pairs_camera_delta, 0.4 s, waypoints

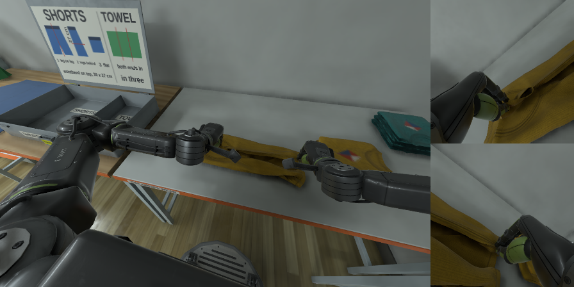R 315 55 527, 13 36 92, 31 -90 31, 0, tips 14 40 124, 21 48 125, 5 50 126, -13 47 122, -28 49 109. L 11 1 547, 12 40 91, -30 89 -35, 0, tips 14 -37 124, 21 -50 126, 3 -48 126, -13 -47 122, -28 -49 109. Base. Camera 459, 0 -68 -73

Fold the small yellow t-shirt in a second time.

R: position x=-1 y=+3 z=+1 thumb thumb_x=+5 thumb_y=+32 thumb_z=-17 index index_x=-2 index_y=-18 index_z=-9 middle middle_x=+0 middle_y=-10 middle_z=-6 ring ring_x=+0 ring_y=+0 ring_z=+0 little little_x=+0 little_y=+0 little_z=+0 | L: position x=-2 y=+9 z=+1 grip=+1 thumb thumb_x=+5 thumb_y=-35 thumb_z=-18 index index_x=-3 index_y=+21 index_z=-10 middle middle_x=+2 middle_y=+10 middle_z=-6 ring ring_x=+0 ring_y=+0 ring_z=+0 little little_x=+0 little_y=+0 little_z=+0
